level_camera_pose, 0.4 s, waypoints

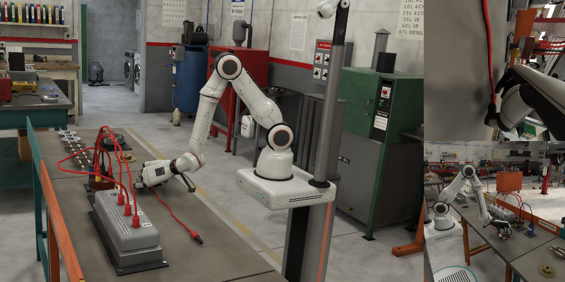R -242 736 1853, -34 57 75, -89 5 -45, 18, tips 25 39 155, 24 94 156, 9 62 105, -14 57 94, -30 56 85. Base. Camera 1622, 2 26 96, 100 -6 0
R439684713466557575411505455018t500500500i500500500m500500500r500500500l500500500 B500500500

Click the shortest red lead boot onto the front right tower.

R440684713467557575410505456009t500506500i501493500
